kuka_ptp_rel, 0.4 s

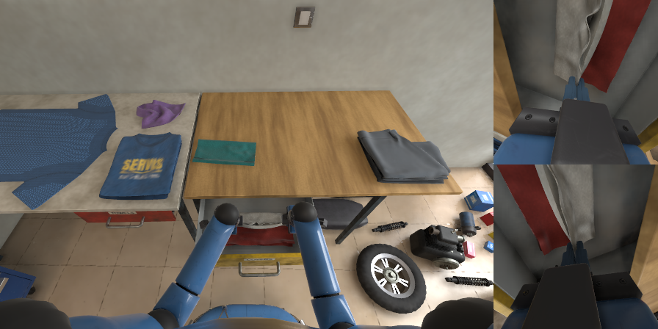R joints -7 -5 101 -2 -80 -83, 469 -173 743, 29 0 -96, 96 1 29, 6. L joints -26 0 96 -7 -81 -63, 464 59 742, 29 0 -96, -96 0 -29, 5. Torso joints 657. Base. Head 0 52. Camera 106 0 1577, 62 0 -78, 0 -100 0

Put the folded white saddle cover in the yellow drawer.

R: PTP_REL {A1 0.02, A2 0.17, A3 -1.66, A4 0.54, A5 -2.91, A6 -0.04}
R: GRIP(6.0)
L: PTP_REL {A1 -0.05, A2 -0.01, A3 -1.62, A4 1.76, A5 -2.14, A6 -0.01}
L: GRIP(0.0)
